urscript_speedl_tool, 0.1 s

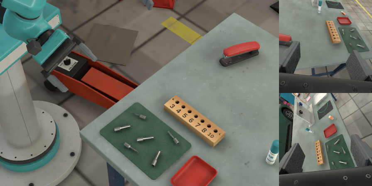R -157 852 757, 72 42 -56, -70 48 -53, 94. L 74 960 1162, 45 33 -83, -87 -3 -48, 94. Camera 1190, 0 78 63, 100 0 0

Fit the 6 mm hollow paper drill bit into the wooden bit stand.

speedl(in_tool([-0.139, -0.019, 0.219, -0.51, -0.40, -0.51]), a=5) # right
rq_move(0) # right
speedl(in_tool([0.000, 0.000, 0.001, 0.00, 0.00, 0.00]), a=5) # left
rq_move(0) # left
